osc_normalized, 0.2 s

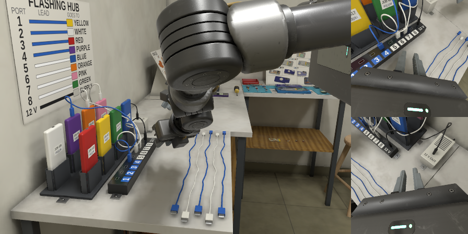R 578 -355 111, 47 47 -75, 75 -65 7, 19. L 545 -41 82, 45 -63 -62, -82 -57 -2, 19. Base. Camera 416 777 394, 11 -95 -28, -99 -11 0

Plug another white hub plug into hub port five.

[-0.093, 0.022, 0.028, -0.090, 0.097, 0.192, 0.66, -0.054, 0.217, 0.022, 0.151, 0.071, -0.143, 0.65, 0.000, 0.000, 0.000]
